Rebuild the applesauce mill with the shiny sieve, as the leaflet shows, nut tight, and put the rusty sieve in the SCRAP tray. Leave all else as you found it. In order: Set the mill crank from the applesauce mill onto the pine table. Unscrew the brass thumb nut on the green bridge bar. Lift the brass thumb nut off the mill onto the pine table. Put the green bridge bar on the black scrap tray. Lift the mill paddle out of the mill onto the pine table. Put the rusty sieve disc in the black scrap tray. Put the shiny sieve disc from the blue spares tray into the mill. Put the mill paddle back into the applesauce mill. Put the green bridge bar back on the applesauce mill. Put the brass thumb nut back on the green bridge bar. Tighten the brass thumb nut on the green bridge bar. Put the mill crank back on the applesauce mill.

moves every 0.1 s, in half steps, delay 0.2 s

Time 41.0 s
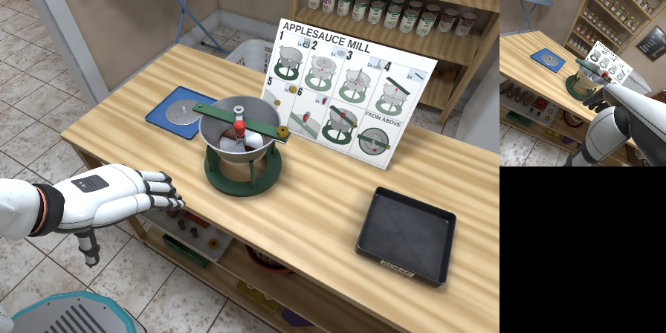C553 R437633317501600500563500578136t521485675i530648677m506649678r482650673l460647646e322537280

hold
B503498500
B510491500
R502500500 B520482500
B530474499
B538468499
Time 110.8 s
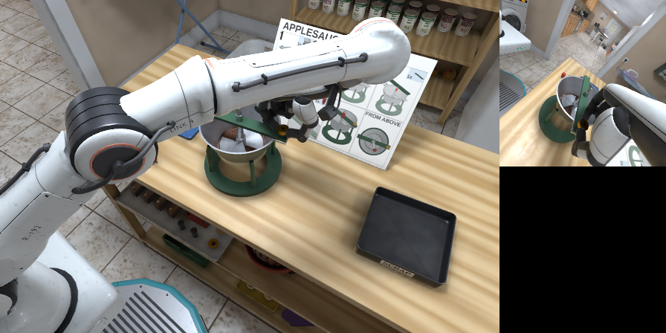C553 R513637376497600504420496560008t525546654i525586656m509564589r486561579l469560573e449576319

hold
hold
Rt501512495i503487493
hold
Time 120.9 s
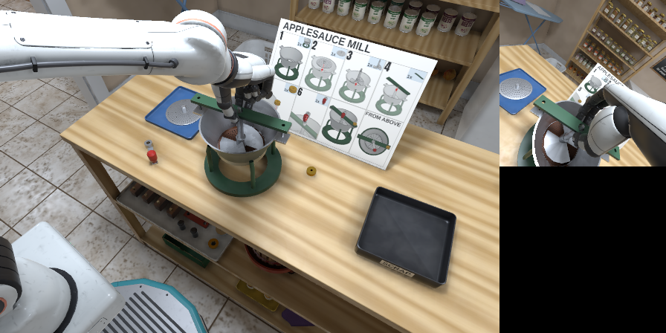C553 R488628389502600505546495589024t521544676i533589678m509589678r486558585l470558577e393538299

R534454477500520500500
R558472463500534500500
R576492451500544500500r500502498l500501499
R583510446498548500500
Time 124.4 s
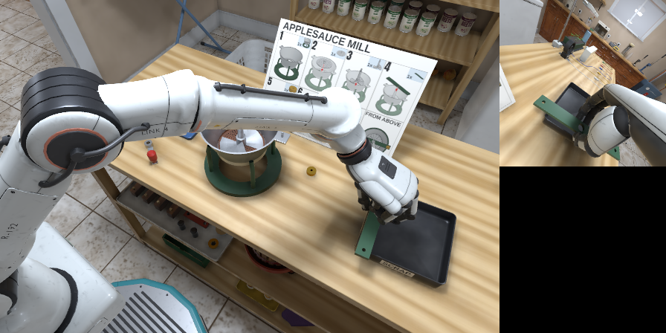C553 R566667340504600498588495452024t521544676i533589678m509589678r486560579l469560572e442566316

R496512499
hold
hold
R498500500t501513497i499493498m500494498
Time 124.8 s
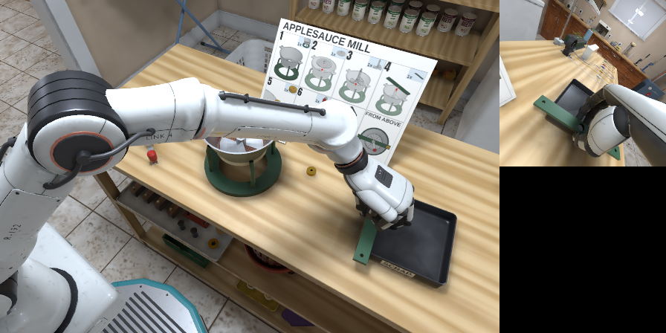C553 R566671339505600499588495453024t521544676i533589678m509589677r486560579l469560572e443567316

R498496500t501500500i500500501m500499500
R498494500t500499500i500501500m500501500
R498488500t500499500i500502500m500502500
R498468500t500499499i500502499m500502499
R496444501t500498500i500503500m500502500
R485422506t500495500i500505500m500505500r500500504l501497503
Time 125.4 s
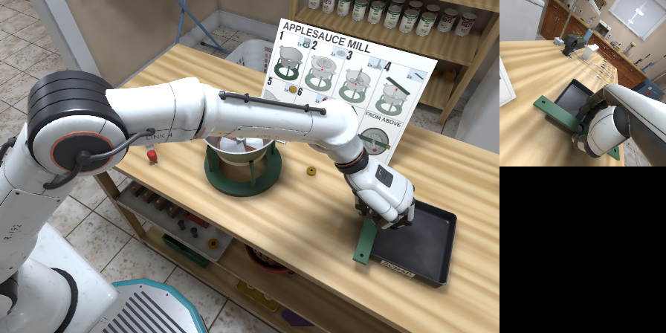C553 R566670339505600498588495453029t521541677i533591678m509591678r486560579l469560572e443567316

R474406514r500498505l500498504
R456404525r500498510l501497508
R442414533l500499505
R431424542t500499500r500499506
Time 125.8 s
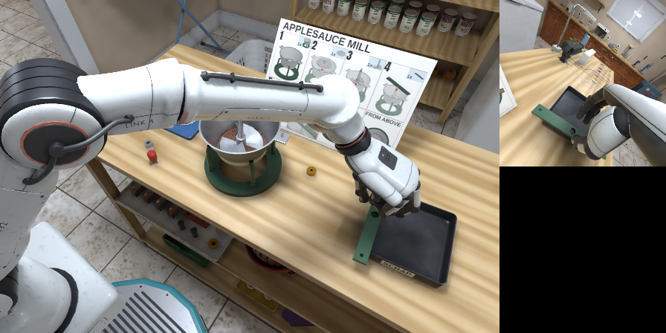C553 R564655341506600499588494453037t521537676i533596678m509596678r486559583l469557575e437561315

R424434545l500500502
R418440548r500500503l501500502
R416446548l501500502
R413452551l501500502
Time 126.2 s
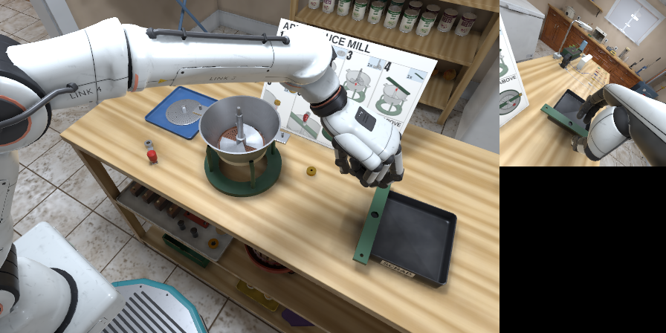C553 R550638350506600499588494453039t521536676i533597678m509597678r486557591l469556581e425552315

R411458553l500500502
R409462553497500504500l500499502
R409466551
R406468554
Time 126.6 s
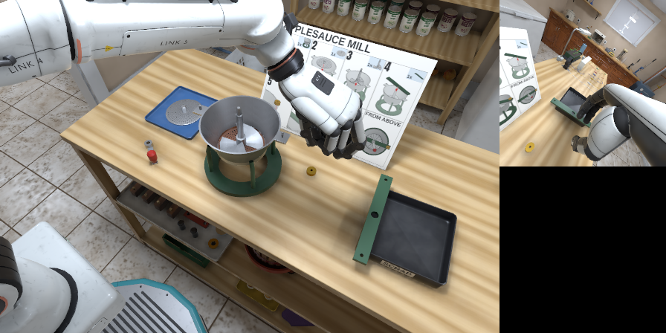C553 R531627361507600499588493453039t521536676i533597678m509597678r486557593l470556583e413546314

R406474554
R409478553
R406482554499498504500
R408486555
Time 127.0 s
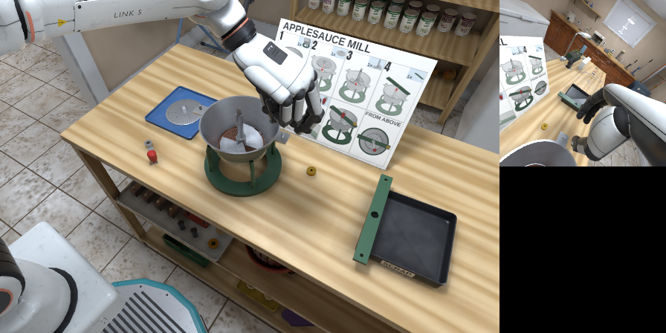C553 R512621372506600498588493453040t521536676i533597678m509597678r486557593l469555585e403543313

R413492551
R433502538
R454512525
R478512511
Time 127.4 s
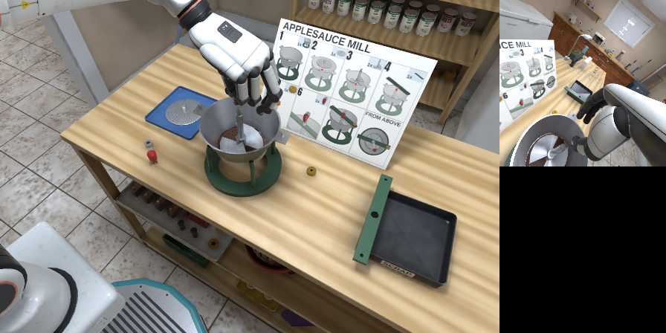C553 R493617384506600497588493454040t521536676i533597678m509597678r486557593l469555585e397541313

hold
hold
hold
hold
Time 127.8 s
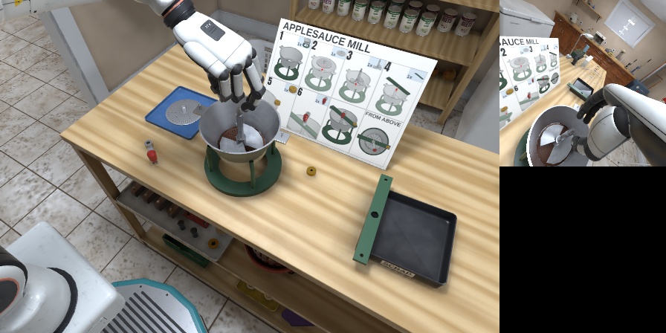C553 R486619388505600497588494454040t521536676i533597678m509597678r486557593l469555585e396541314

hold
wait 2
R502514502
R505532507
R503550505
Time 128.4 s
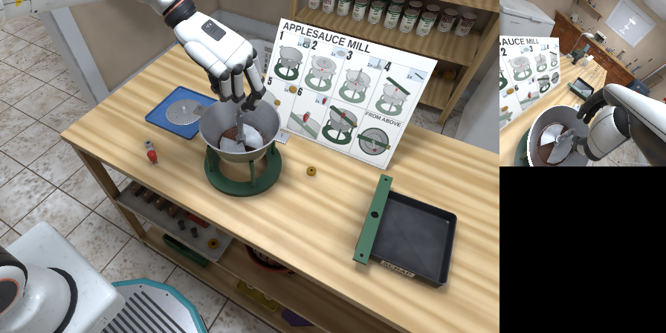C553 R486619388505600497588495454040t521536676i533597678m509597678r486557593l469555585e396541314

R500558500
R498562498
R500560498
R498548498
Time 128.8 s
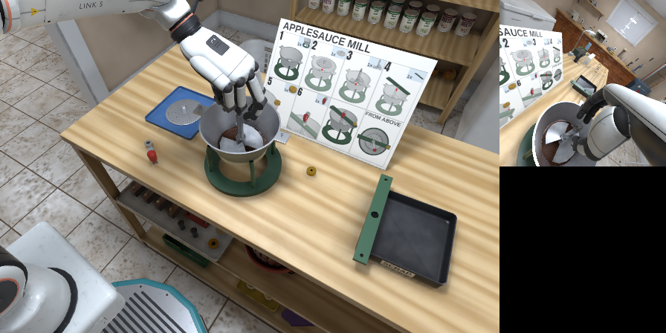C553 R487630389504600497588495454040t521536676i533597678m509597678r486557593l469555585e398543317

R498532498
R498514498
hold
hold
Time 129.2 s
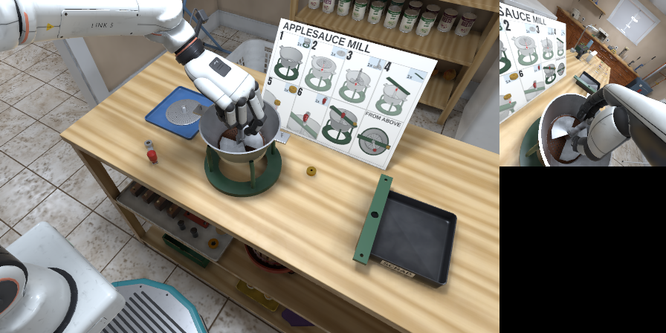C553 R487641389505600497589495454040t521536676i533597678m509597678r486557593l469555585e400544320

hold
Rt500502500i500497500m500498500
Rt500504500i500495500m500496500
Rt500504500m500496500
Rt500504500i500495500m500495500
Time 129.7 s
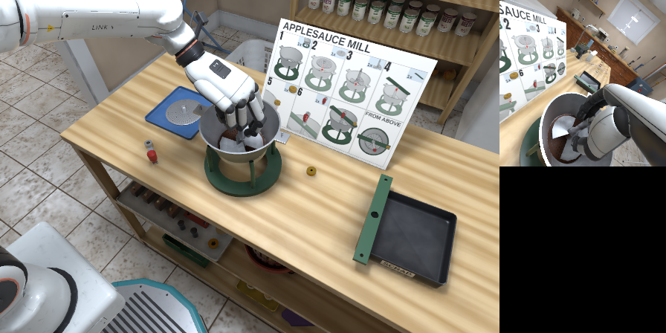C553 R487641389505600497588495454039t521536676i533597678m509597678r486557593l469555585e400544320

Rt500503500i500495500m500496500
Rt500503500i500495500m500496500
Rt500503500i500495500m500495500
Rt500504500i500495500
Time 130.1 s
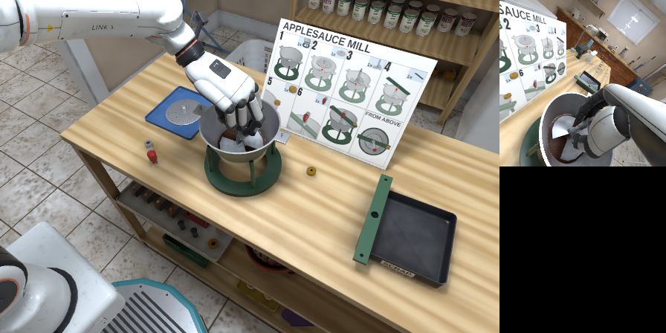C553 R487641389505600497588495454027t521541676i534589678m509590678r486557593l469555585e400544320

Rt500504500i500495500m500495500
Rt500504500i500495500m500495500
Rt500504500i500495500m500495500
Rt500504500i500494500m500495500
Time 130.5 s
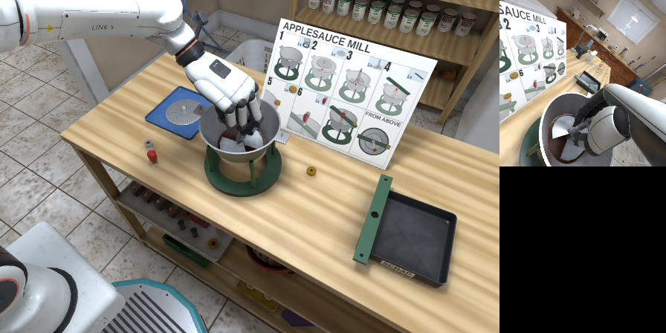C553 R487641389505600497588495454018t521545676i534584678m509586678r486557593l469555585e400544320

Rt500504500i500494500m500495500
Rt500504500i500500499m500501500
Rt500504499i499497499m500498499
Rt501512496i498493497m500494497r500500497l501501497
